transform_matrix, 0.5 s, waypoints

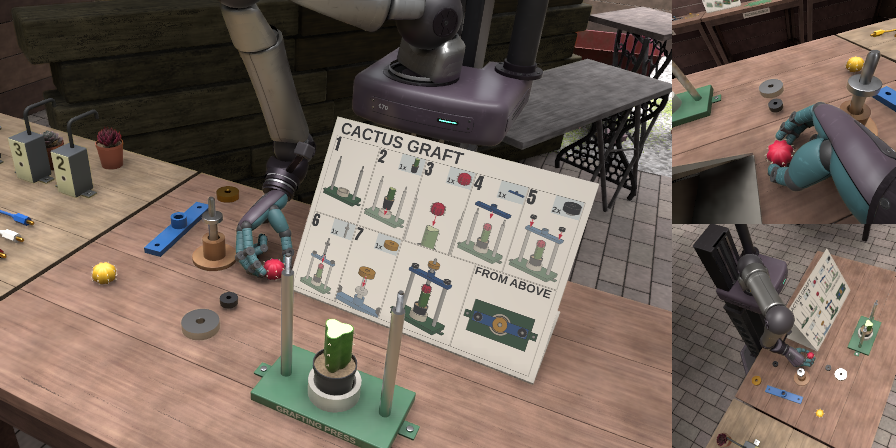R 377 -126 841, 40 57 -72, 82 -58 -1, 34, tips 15 22 125, 24 71 126, 7 71 126, -10 41 66, -21 39 60. Base. Camera 1140 333 1479, -78 -35 -52, -44 90 5
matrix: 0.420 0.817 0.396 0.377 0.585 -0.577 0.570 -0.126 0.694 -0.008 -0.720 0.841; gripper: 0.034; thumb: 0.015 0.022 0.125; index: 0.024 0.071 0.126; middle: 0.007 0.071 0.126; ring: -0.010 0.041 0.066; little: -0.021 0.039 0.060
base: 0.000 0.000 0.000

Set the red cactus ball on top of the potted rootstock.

matrix: 0.413 0.820 0.396 0.377 0.588 -0.572 0.572 -0.126 0.696 -0.004 -0.718 0.841; gripper: 0.016; thumb: 0.015 0.029 0.123; index: 0.023 0.064 0.125; middle: 0.006 0.065 0.125; ring: -0.010 0.041 0.063; little: -0.021 0.039 0.057
